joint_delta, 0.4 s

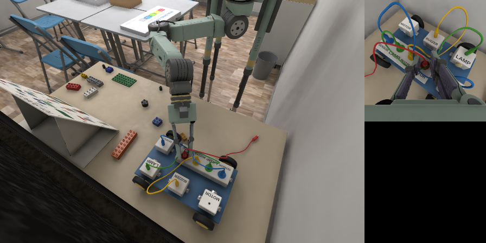R joints 56 88 -81 101 -103 56 18, 884 31 877, 60 34 -72, 50 -87 0, 24. Torso joints 589. Camera 1122 130 1357, -56 -25 -79, -41 91 0

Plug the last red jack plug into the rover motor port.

R500553537510547566561500
